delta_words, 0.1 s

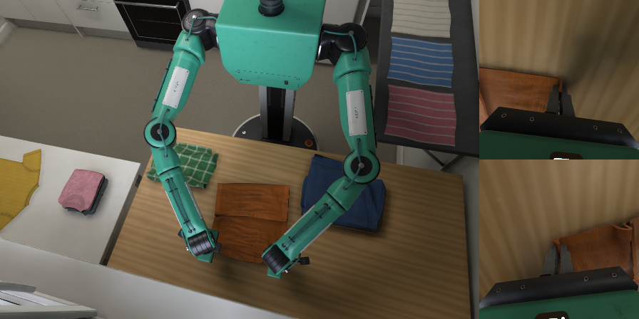R -214 1189 202, 1 100 8, 23 -9 97, 6. L 26 1189 148, 2 100 8, -23 9 -97, 3. Base. Camera 1984, -9 90 43, 100 9 0

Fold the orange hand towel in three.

R down 4 tipaway 0 close 6 L down 4 close 3 B500500500
